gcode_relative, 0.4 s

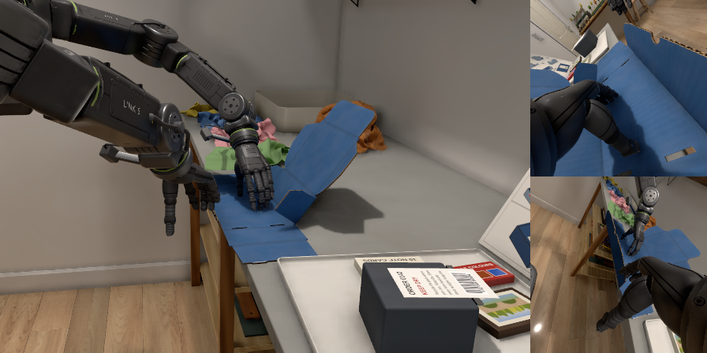R 337 -205 75, 6 7 -100, 58 81 9, 81, tips 12 -10 103, 18 89 104, 3 90 105, -11 90 102, -24 88 86. L 502 37 13, 1 -3 -100, -11 99 -3, 81, tips 13 8 102, 18 -90 104, 3 -90 105, -11 -90 102, -24 -88 86. Base. Camera 234 -1029 390, 26 92 -28, 96 -27 3

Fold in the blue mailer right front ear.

T1 G91 G1 X28.8 Y13.6 Z-34.2
T2 G91 G1 X0.4 Y0.0 Z-0.2
T2 M100 (middle) 1.0 0.1 -0.4
